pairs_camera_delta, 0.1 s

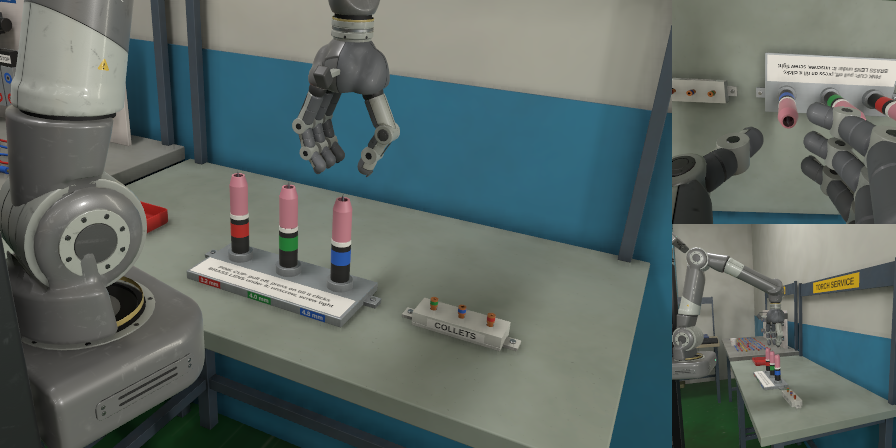R 16 -101 1013, -4 91 41, -88 -22 42, 39, tips 0 -33 176, 30 30 178, 0 30 178, -30 30 178. Camera 570, 3 -91 -41

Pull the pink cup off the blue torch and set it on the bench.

position x=+1 y=+25 z=+29 rotation rx=+0.1 ry=+0.0 rz=+0.0 grip=-8 thumb thumb_x=+0 thumb_y=+5 thumb_z=-1 index index_x=+0 index_y=-2 index_z=+0 middle middle_x=+0 middle_y=-2 middle_z=+0 ring ring_x=+0 ring_y=-2 ring_z=+0
